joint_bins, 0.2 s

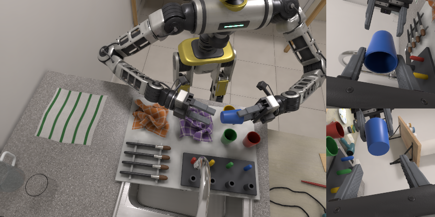R joints 0 61 -6 128 -60 22 -144, 429 -160 370, 58 82 0, 0 0 100, 66. L joints 52 35 -59 107 118 -25 36, 447 -63 371, 17 -99 0, 0 0 -100, 51. Torso joints 445. Base. Camera 702 -379 1011, -45 10 -89, 16 99 3

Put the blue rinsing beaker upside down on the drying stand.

143 131 109 130 117 117 139 152 128 128 128 128 128 128 128 111 128 128 128 128
